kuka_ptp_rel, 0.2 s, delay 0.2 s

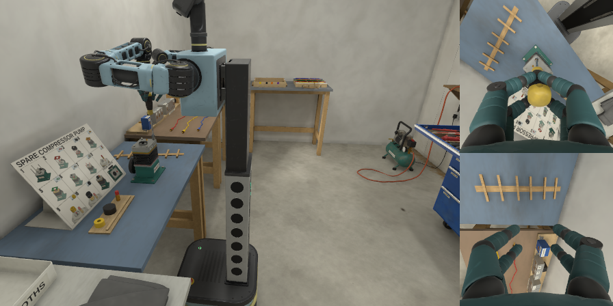R joints 86 90 -81 134 81 -81 35, 406 -320 326, 31 0 -95, 94 17 30, 49, tips 18 -33 131, 19 33 131, -19 32 131, -19 -32 131. L joints 95 6 -78 106 -82 100 -123, 316 -61 380, 0 0 -100, -72 70 0, 1, tips 20 9 129, 19 -8 129, -19 -4 127, -19 11 129. Torso joints 825. Base. Camera -204 1111 667, 11 -90 -42, -99 -12 0

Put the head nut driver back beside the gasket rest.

R: PTP_REL {A1 -0.65, A2 -6.12, A3 1.04, A4 -6.10, A5 9.24, A6 1.16, A7 -0.55}
R: GRIP(50.1)
L: PTP_REL {A1 0.53, A2 1.12, A3 1.36, A4 -0.12, A5 0.56, A6 0.00, A7 1.08}
L: GRIP(0.0)
